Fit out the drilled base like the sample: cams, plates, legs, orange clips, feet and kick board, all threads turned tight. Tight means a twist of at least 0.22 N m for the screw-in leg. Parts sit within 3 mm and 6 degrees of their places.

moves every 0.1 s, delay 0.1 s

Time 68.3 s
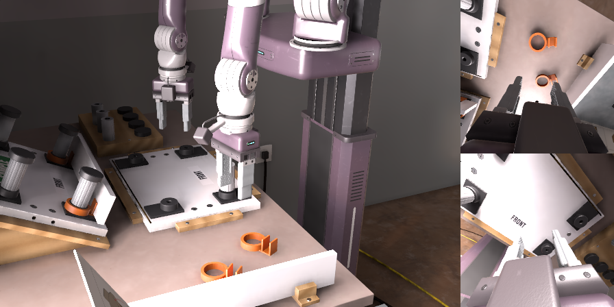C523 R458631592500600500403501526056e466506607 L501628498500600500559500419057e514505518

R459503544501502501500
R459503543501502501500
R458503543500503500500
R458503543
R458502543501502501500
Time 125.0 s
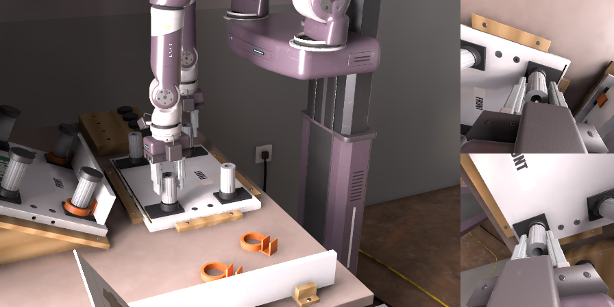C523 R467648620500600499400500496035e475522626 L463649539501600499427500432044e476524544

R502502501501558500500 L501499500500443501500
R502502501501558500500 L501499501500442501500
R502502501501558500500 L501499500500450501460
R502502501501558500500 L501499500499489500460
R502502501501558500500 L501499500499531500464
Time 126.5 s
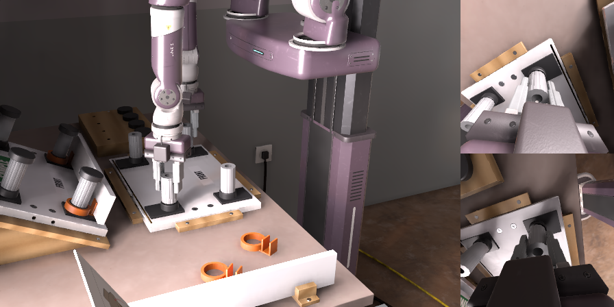C523 R467648620499600499600501507035e475522627 L463649539499600499412500547035e475523544

R502502500501558499500 L500499499500559498500
R502503500500550500510 L500499499499559498500
R501502500500512500509 L500499499499559498500
R501502500500470499500 L500499499499559497500
R502499501500447499500 L500499499499558497500
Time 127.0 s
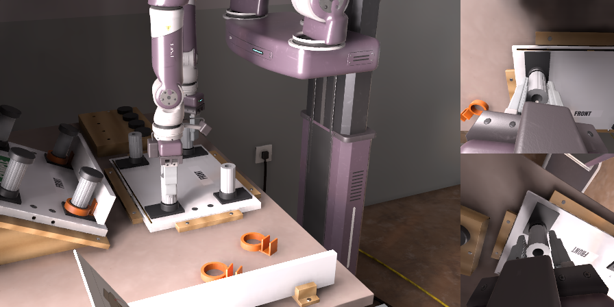C523 R467649620500600500595500468044e474523626 L463649539498600499496501600035e475523543

R503498501499443500500 L500499499499560497500
R503498501499443500500 L500499499499560497500
R503498500499443500500 L500499500499560496500
R503499501499443500500e476499481 L500499500498559496500e499503504
R503499501500443500500 L500499500499559498500
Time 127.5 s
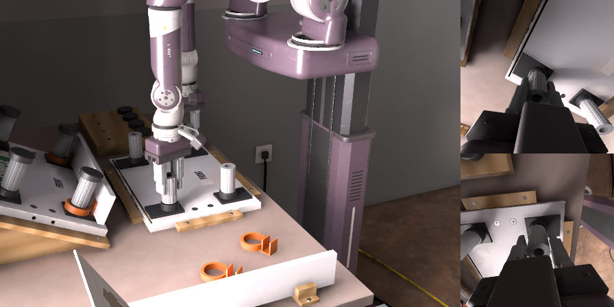C523 R467649619501600501576499565044e473522625 L463649539499600499584501554035e475523544

R501500501499443501500 L500500500499559498500
R501499501498443501500 L500499500499559498500
R502499501499443499500 L500499500500559498500
R501499501500443499500 L500499500500559498500
R501500501500443500500 L501499500500558498500
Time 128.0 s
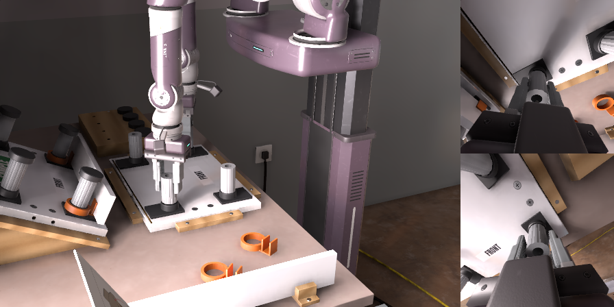C523 R468649620501600500482500598044e474522626 L463649539499600499589500454035e474523543

R501500501499443500500 L501499500500551498510
R501499500499443500500 L501499500500513498509
R501499501500443500500 L499499500500470499500
R501499501500443500500 L500499500500447500500
R500499500500443500500 L500499500500443500500
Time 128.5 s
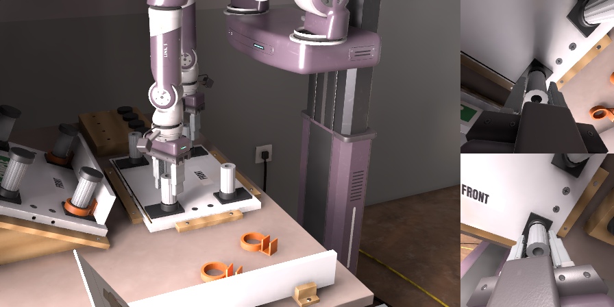C523 R468649620500600500406500534044e474522626 L464649539500600499589499454044e474523544

R500500500499443500500 L500499500500443500500
R501500501499443500500 L500499500500443501500
R502499501500443500500 L501499500499442501500
R502499501500443500500 L501499501499443500500
R501500500500443500500 L501499501499443500500
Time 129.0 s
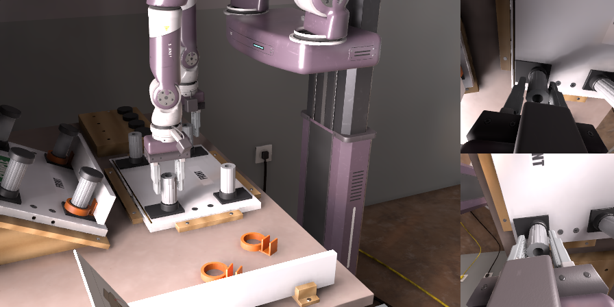C523 R468649620500600500423500436044e475523626 L463649539501600499584500554044e474523543

R500500500499443500500 L501499500499443501500
R500499500499443500500e491499494 L501499500499442501500
R501499501500443500500e495499497 L501500501499442501500
R501499501500444500500e482498484 L501499501499443500500
R501499501500451501460e482498484 L502499501500443500500
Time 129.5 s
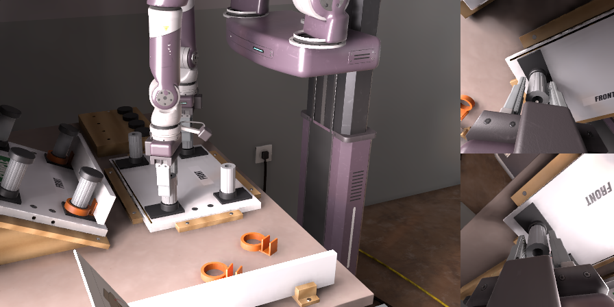C523 R467649620502600500516500401044e472522624 L463649539500600499497501600044e475523544

R501499501500489502460e488499488 L501499500500442501500
R501501501501530502465 L502501500500442501500
R501501501501553501500 L502499501499442500500
R501501501501558501500e500501498 L501499502499443500500
R501501501501559500500 L500499501499443501500
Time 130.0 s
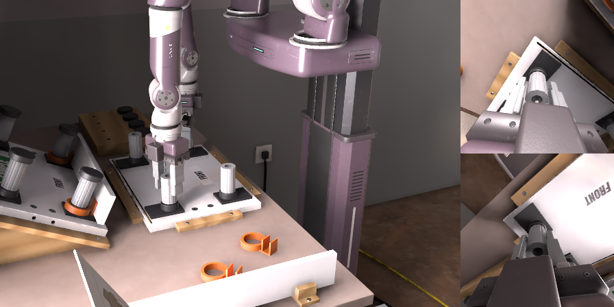C523 R467649620500600499475499403035e469522622 L463649538501600499412501548044e475523544

R501501501501559500500 L501499501500442501500
R501501501502559500500 L501498500500442501500
R501501501502559500500 L501499501500442501500
R501501502502559500500 L501499501499443501500
R501501502501558500500e499501499 L501499501499443500500
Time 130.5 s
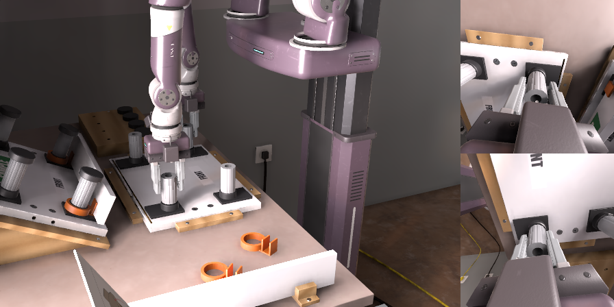C523 R467649620500600500404499473035e470522622 L463649538500600499414500448044e476523544

R501501502501558500500 L501499501499442500500
R502501502501559499500 L500499501500442501500
R502501502501559500500 L501499501500443501500
R502501502501559500500e498502498 L501499500500450501460
R502501502501558499500 L500499500500489500460
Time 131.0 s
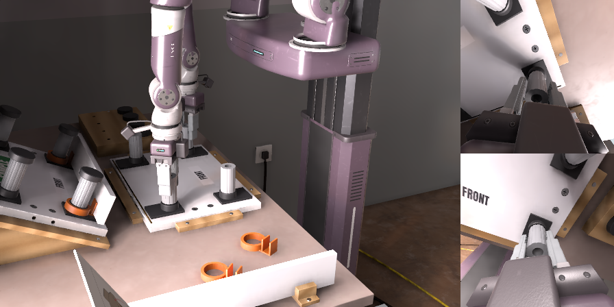C523 R467649620499600499428500569035e470522622 L463649539500600499498499400035e477524544

R502501502501555499500 L500499500500527500490
R502501502501536500500 L500499500500531500490
L500499500500514500490
R502501501501503499500
hold
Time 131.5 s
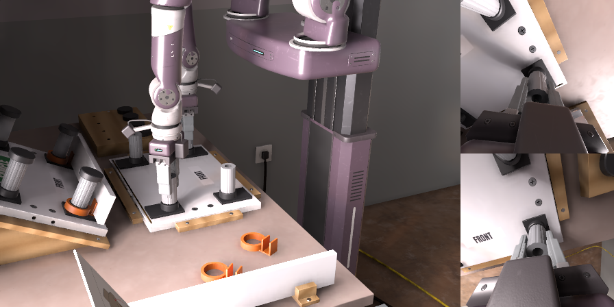C523 R467649620500600500472500596035e470522622 L463649539500600499471499404035e477524544

hold
hold
R502501501501524500500 L500499500500524500500
R502501501501547500500e501501501 L500499500500547500500
R502501501501558500500e499501499 L500499500500558499500e499500499
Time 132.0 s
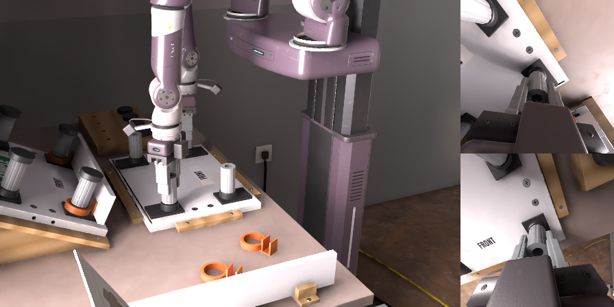C523 R467649620500600500503500600035e470522623 L463649539500600499443499418035e476523544

R502501501501558500500 L500499500500558499500
R502501501501558500500e499501499 L500499500500557499500e501500501
R502501501501558500500e494501494 L500499500500558499500e501501502
R502501501501558500500e492501492 L500499500499558499500
R502501501501558500500 L500499500499558499500
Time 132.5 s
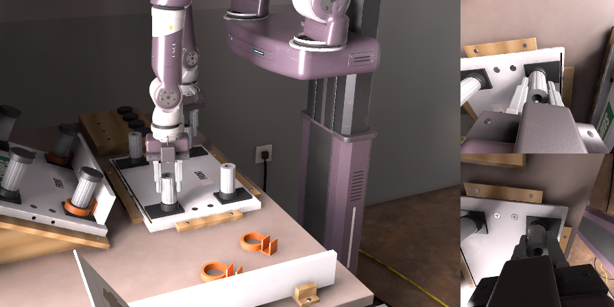C523 R467649620500600499588501547035e469522622 L463649539499600499400500508035e476523544

R502501501501558500500e499501498 L500499500499558498500e499500501
R502501500501558500500 L500499500499558498500
R502501500501557499500e499502498 L500499500499558498500e500501502
R502501500501550499510 L500499500499558498500
R501501500500512500509 L500499500499558498500
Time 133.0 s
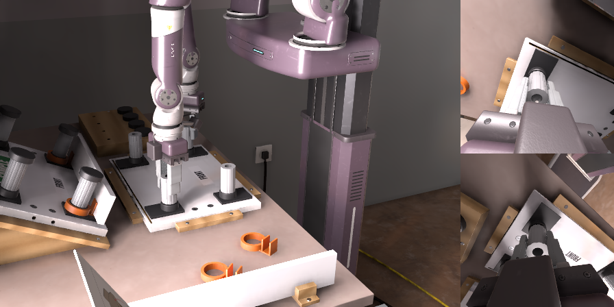C523 R467649620500600500591500458035e469522622 L463649539499600499448500585035e476523544

R501500500500470500500 L500499500499559497500
R502498501500447499500 L500499500499560497500
R502498501500442499500 L500499500499560497500
R502499501499442500500 L500499500499559497500
R502499501499442500500 L500499500499559497500
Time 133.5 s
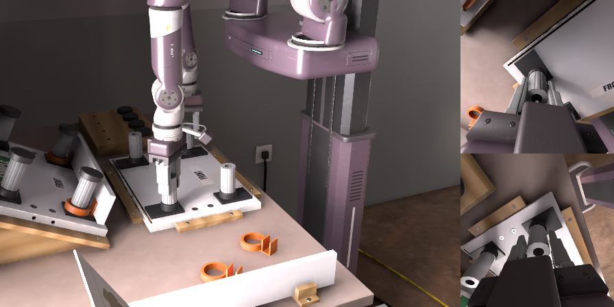C523 R467649620500600500596500529044e469522622 L463649539498600499555501583035e475523543

R502499501500442500500 L500499500499559497500
R502499501500442500500 L500499500499558498500
R501499501500442500500 L500499500499558498500
R501499501500443500500 L500499500500558498500
R501499501500443500500 L500499500500559498500
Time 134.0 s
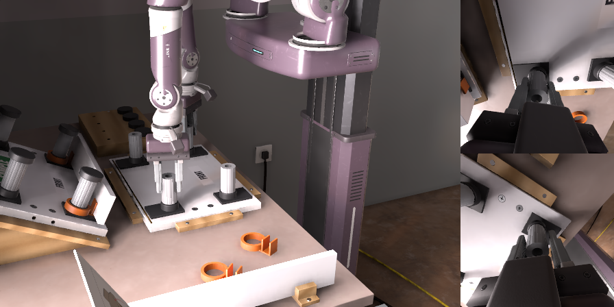C523 R467649620500600500523500597044e472522624 L463649539499600499600501493035e475523544

R501499500500443500500 L500499500500558498500
R500499501500442500500 L500499500500558498500
R500499501500442500500 L501499500500550498510
R501499501500443500500 L501499500500512498509
R501499500499443500500e476498480 L500499500500470498500e500501501
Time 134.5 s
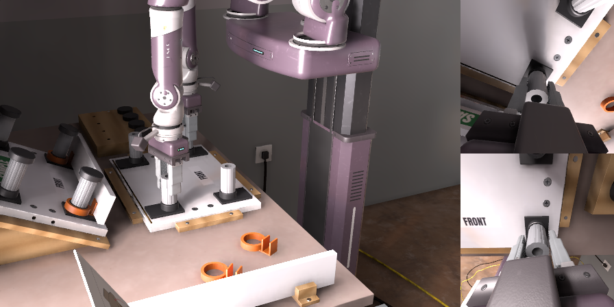C523 R467649620500600500427500569044e475523626 L464649539500600499566499425044e475523544

R501499500499443500500e476498480 L498498499500447500500
R500501501500443501500e487500487 L498499499500442500500
R500500501500442502500 L499499499499442501500
R502499501500441500500e500500498 L501499501499443501500
R502498501500442500500 L502498501499443500500
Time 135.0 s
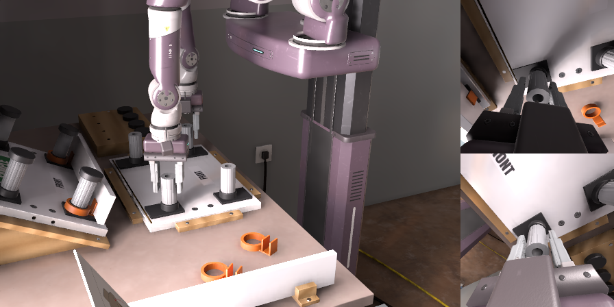C523 R467649620500600500404500473044e469522622 L463649538500600499599500515044e475523544

R501499501500442500500e498500497 L502499501499442500500
R500499500499442500500 L500499500499442501500
R501500500499442500500 L501500501500442501500
R500499500499443500500e501500500 L501499501500442500500e499500500
R501500501500443500500 L502499501500443500500
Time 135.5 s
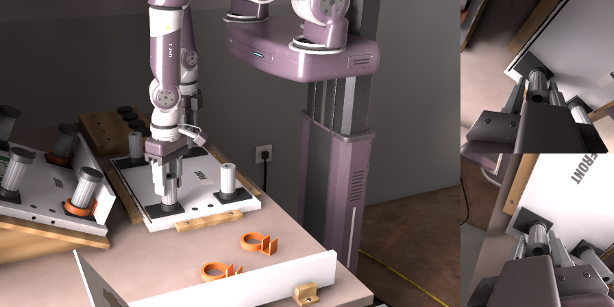C523 R467649620500600500474500403044e469522621 L463649539500600499537501593044e475523544

R501500501500442500500 L501499500499443501500
R501499500500450500460e499500499 L501500500499442501500e499501500
R501499500500488500460 L501499501500442501500
R501500501500530500465 L501499501500442500500
R501499501500553500500 L501499500500442500500
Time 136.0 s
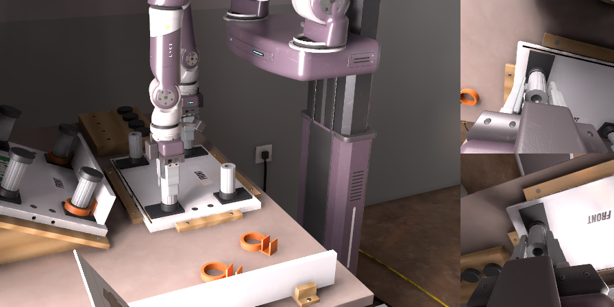C523 R467649620500600500516500401035e469522621 L463649538500600499439501579044e475523544

R501500501500558500500 L502500501499443501500
R501500501501559501500 L501499501499443501500
R501500501501559501500 L501499501499442501500
R501500501501558500500e500500499 L501499501500442501500
R501500501501558500500 L501499501500442501500
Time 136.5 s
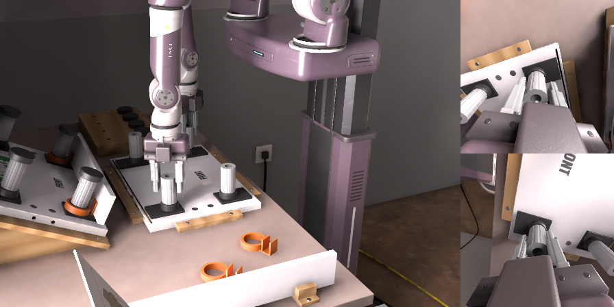C523 R467649620500600500430500429035e469522622 L463649538500600499400500498044e475523544

R501500502501558500500 L501499500500443500500
R501500502501558500500 L501499500499443500500
R501500502501558500500 L501499501499442501500
R501499502501555500500 L501499502499445501500
R502499502501542500500 L501499501500459501500
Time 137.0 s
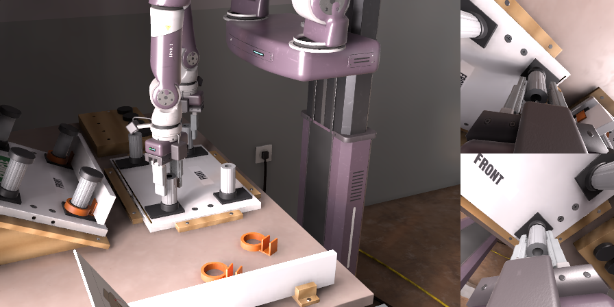C523 R467649620500600499406500533035e469522622 L463649538500600499460499409044e476523544

R502499502501527500500 L501499501500473500500
R502499502501519500500 L501499500500481500500
R502499502501517500500 L500499501500483500500
R502499502501517499500 L500499501499483501500
R502499502501517499500 L500499500499483500500
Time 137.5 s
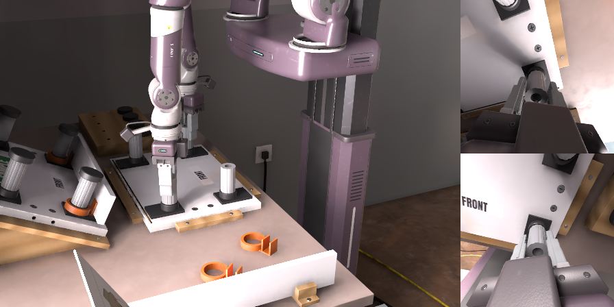C523 R467649620500600499426500567035e469522622 L463649539500600499498499400044e476523544

R502499502501523500500 L501499500500495500460
R502499502501538500500 L501499501500522500460
R502500502501551499500 L502499500500546500490
R502500501501557499500 L502499500500556499490
R502500501501558499500 L502499499500558499490
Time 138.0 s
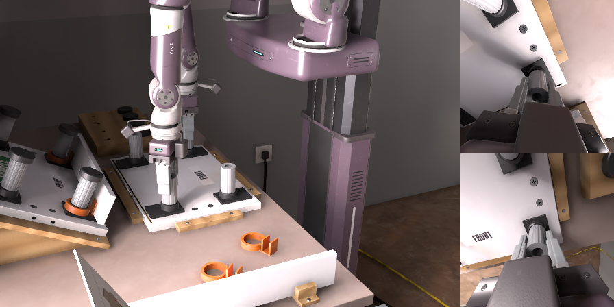C523 R467649620500600499489501599035e469522622 L463649539500600499455499411036e476523545

R502500501501558500500e501501500 L502499499500559499500
R502500501501557500500 L501499499500558499500
R502500501501557499500 L501499499500558499500
R502499501501558499500 L501499498500558498500
R502499501501558499500 L501499498500558498500
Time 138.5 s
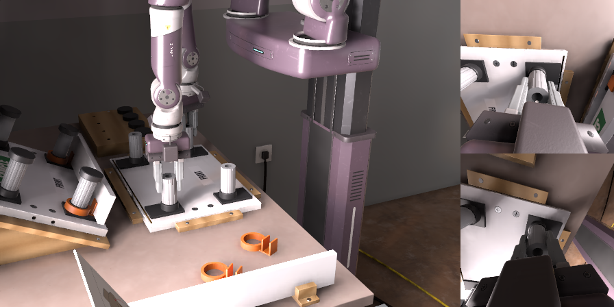C523 R467649620499600499580501560035e470522622 L463649539499600499400499494036e475523544

R502499500501558499500 L500499498500558498500
R502500500501557499500 L500499498500558498500
R501500500501557499500 L500499498499558498500
R501500500501558499500 L499499498499558498500
R501500500501541499510 L499499498499558498500
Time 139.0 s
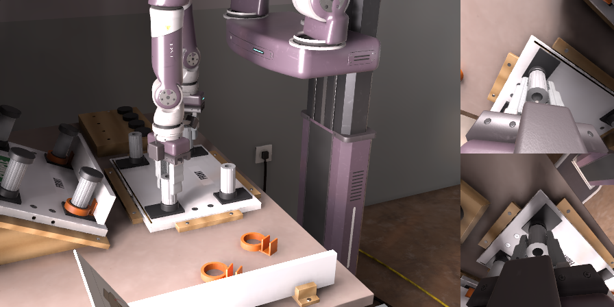C523 R467649620499600500592501461035e470522622 L464649539499600499444500583035e475523544

R501499500500498499509 L499499499499558498500e502502502
R501499501500460499500e498500499 L499499499499559497500e501501502
R502499501500444500500 L498499499499559497500
R501499501500450500500 L498499499499550497500
R502499501500472500500 L498499500499528497500
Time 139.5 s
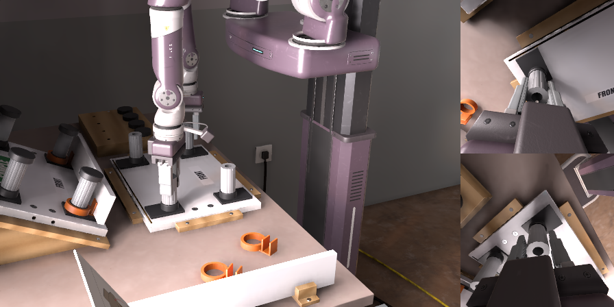C523 R467649620500600500599500511044e470522622 L464649539498600499539501592036e475523543

hold
R501499501
hold
hold
hold
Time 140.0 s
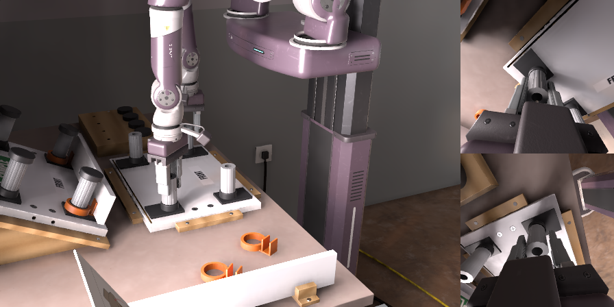C523 R467649620500600500598500518044e470522622 L464649538500600499547501588035e475523543

hold
R501500501500477500500 L499499501500524499500
R501500501499454499500 L499499501500547499500
R501499501499443499500 L499499501500557499500
R500499501500443500500e501500501 L499499501499558499500e500501502
R501499502500443500500 L499499501499558499500
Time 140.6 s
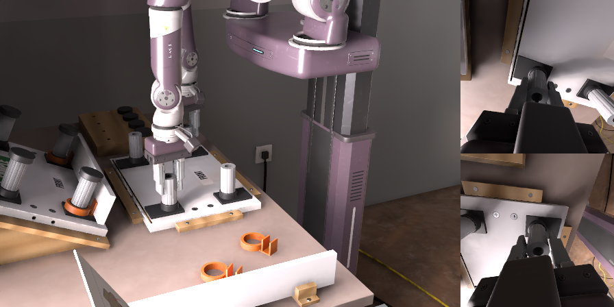C523 R467649620500600500561500579044e470522622 L464649538500600499594501534035e475523543

R501499502499442500500 L499499501499558498500
R502499501499442500500 L500499502500559498500
R501499501500442500500 L500499502500559498500
R500499501500442500500 L501499502500558498500
R500499501500443500500 L501499502500550498510
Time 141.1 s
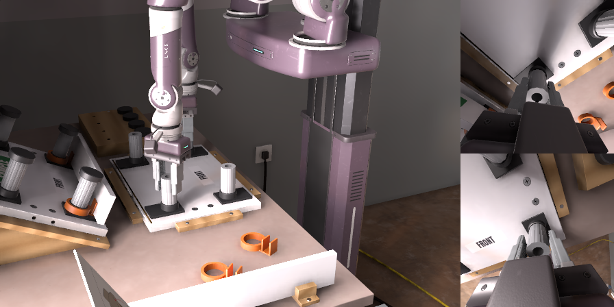C523 R467649620500600500462500592044e474522625 L463649538499600499577500437035e475523544

R501499501499443500500 L502499501500513498509
R502499501500443500500e498500499 L500498500500471499500
R501499501500443500500e499500499 L499499500500448500500
R500500500500443500500e482499485 L499500500500444500500
R500500500499443500500e482499485 L500499500500443500500
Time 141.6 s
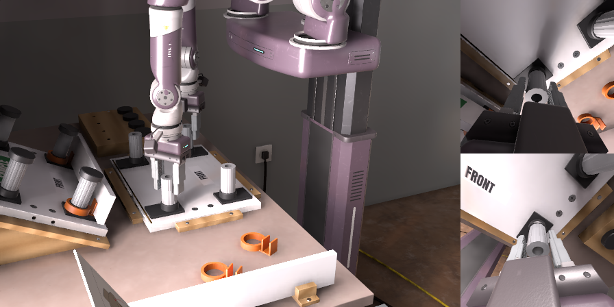C523 R467649620501600500401501514044e472522625 L464649539501600499596499472044e475524544

R501499500499443501500 L500498500499443501500
R502499502499443502500e493499492 L501499501499443501500
R502498502499443501500 L502498501499444501500
R501500501499443501500e488499489 L501500500500443500500
R500500500499443501500e487499488 L501500500500443500500
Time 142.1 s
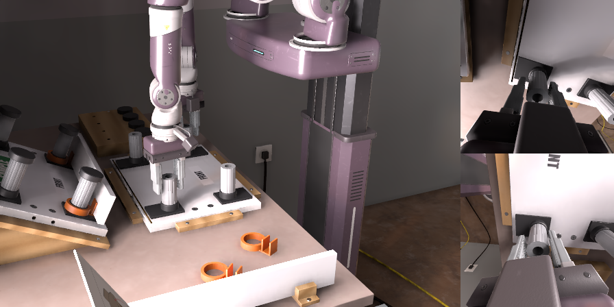C523 R467649620501600501438501421044e473522625 L463649539500600499573500568044e475523544

R501500501499443501500e488499489 L501500500500444500500e499501500
R501500501498443502500e493499493 L501500501499444501500e499501500
R502499501497443502500e492498493 L502498501499443501500e499500500
R502499501497451502460e491499493 L502499501499443500500e499500500
R502499501498490502460e491499492 L501499501499443500500
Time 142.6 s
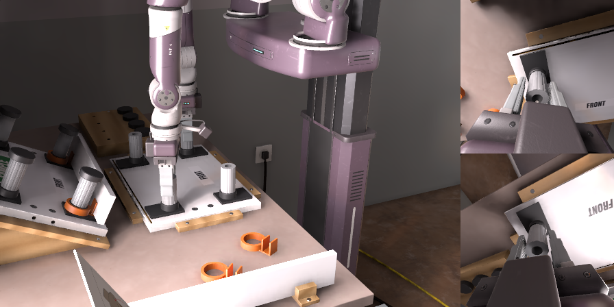C523 R467649620502600501533501406035e472522624 L463649538501600499480501598044e475523544

R502499501499531502490 L501500501499443501500
R502499501499554503490e490499493 L502499501500443501500
R502499501500559502490e487499489 L502498500500443501500e499499499
R502499501500560502500e488499489 L502500500500443501500e498501499
R502499501501559502500e489499490 L501500500499443501500
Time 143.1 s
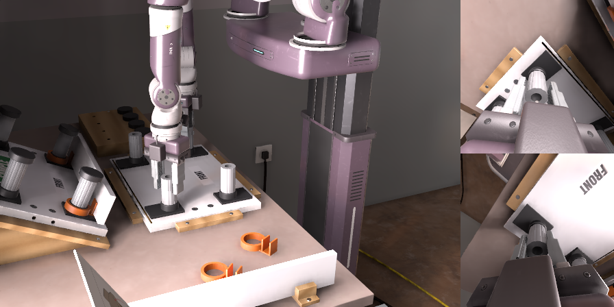C523 R467649620502600500455500411035e472522625 L463649539500600499406501533044e475523543

R502499501501558502500e491499489 L500499500499443500500e500500499
R502499501502558502500e491499488 L501499500499444500500
R502499501502559502500 L501498500499444501500
R501499501502558501500 L502500500499443501500
R501499500501557500500e501501500 L501499501499443501500e499501500
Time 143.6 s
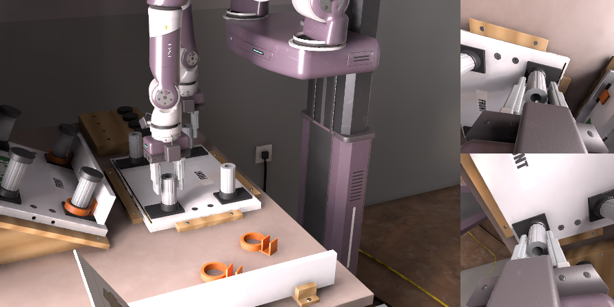C523 R467649620500600500401500484035e470522622 L463649538501600499416500445044e475523544

R501499500500558500500 L502499502499443501500
R501499500501558500500 L500499501499443501500
R501499500501558500500 L500499499500451501460
R501499500501557500500 L501499500500488500460
R501499500500558501500 L502499501500527500460
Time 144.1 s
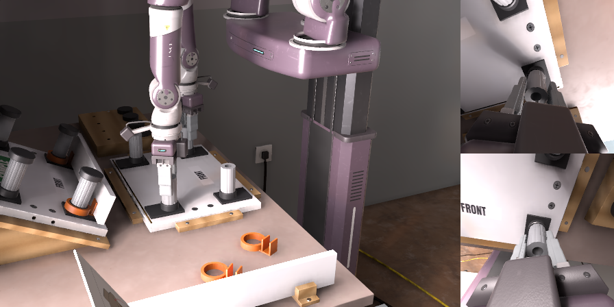C523 R467649620501600501444500583035e474523626 L463649539500600499490499401035e475523544

R503499500500558501500e480498482 L501499500500549499490e501500500
R502499501500558501500e478498481 L501499499500554499490e500500501
R503499500500557501500 L501499499500554499490
R502499501501558500500 L500499499500554499500
R502499501501558500500 L500499499500554499500
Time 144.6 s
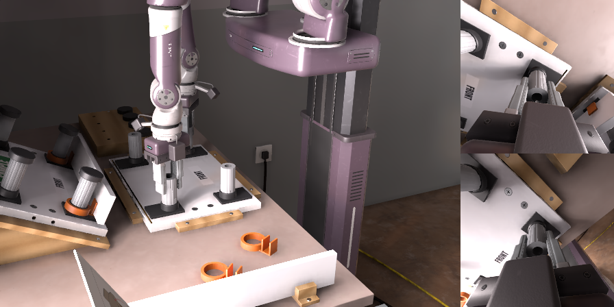C523 R467649620500600500544500590035e469522622 L463649539500600499415499447035e475523544

R502499501501558500500 L500499499499554499500
R502499501501557500500 L500499499499554499500
R502499501501557500500 L500499499499554499500
R503499501501558500500 L500499499500555498500
R503499502500558500500 L500499499500554498500
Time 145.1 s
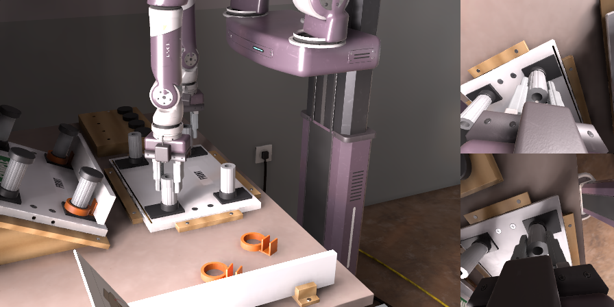C523 R467649620500600500600500508035e474523626 L463649539499600499408500539035e475523544

R503499502501558500500 L500499499500554498500
R503499501501550500510 L500499499500553498500
R503499501500511500509 L500499499499554498500
R502499501500469500500 L500499499499554498500
R502499502500447500500 L500499499499554497500
